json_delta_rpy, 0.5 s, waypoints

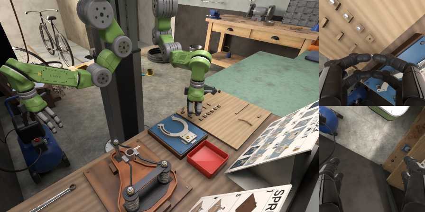R 69 -525 845, 0 0 -100, 87 50 0, 126, tips 18 -74 147, 18 74 147, -18 74 147, -18 -74 147. L 470 12 853, 0 0 -100, 68 -73 0, 2, tips 19 8 131, 18 -10 132, -18 -6 130, -18 6 130. Base. Camera 838 -564 1365, -59 57 -58, 69 72 1

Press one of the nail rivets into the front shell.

{"right": {"position": {"x": 0.1, "y": -0.3, "z": -0.2}, "rotation": {"roll": -0.3, "pitch": -0.2, "yaw": 0.5}}, "left": {"position": {"x": -45.2, "y": -47.5, "z": 15.4}, "rotation": {"roll": -0.1, "pitch": 0.4, "yaw": -40.2}, "grip": 0.00, "thumb": {"thumb_x": 0.0, "thumb_y": -3.7, "thumb_z": -2.7}, "index": {"index_x": 0.0, "index_y": 7.4, "index_z": -4.0}, "middle": {"middle_x": 0.0, "middle_y": 3.7, "middle_z": -2.5}, "ring": {"ring_x": 0.0, "ring_y": -4.4, "ring_z": -1.9}}, "base": {"forward": 0.1, "left": 0.0, "turn_left": 0.0}}
